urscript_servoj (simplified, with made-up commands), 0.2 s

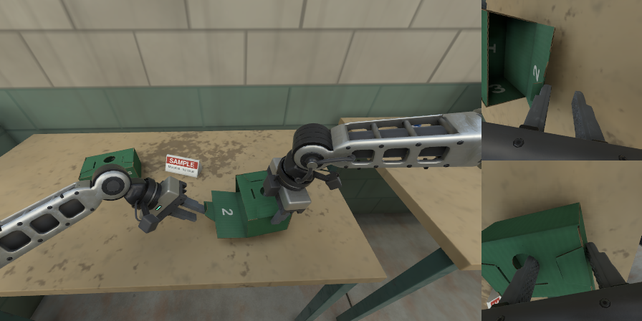R joints 95 30 -107 110 -97 62 156, 411 -43 101, 12 20 -97, -95 -26 -17, 61. L joints 20 55 -34 117 79 -60 55, 398 149 64, 22 -64 -74, -23 70 -67, 29. Torso joints 409. Base. Camera 124 8 490, 76 7 -65, 9 -100 0
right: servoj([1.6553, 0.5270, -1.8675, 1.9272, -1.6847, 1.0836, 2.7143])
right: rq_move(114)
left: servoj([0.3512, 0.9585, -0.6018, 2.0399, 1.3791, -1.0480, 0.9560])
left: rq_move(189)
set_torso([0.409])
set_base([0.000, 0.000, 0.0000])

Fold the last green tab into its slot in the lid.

right: servoj([1.6208, 0.5182, -1.8818, 1.9073, -1.7095, 1.0604, 2.7106])
right: rq_move(136)
left: servoj([0.4083, 0.8891, -0.6168, 2.0484, 1.3520, -1.0698, 1.0183])
left: rq_move(188)
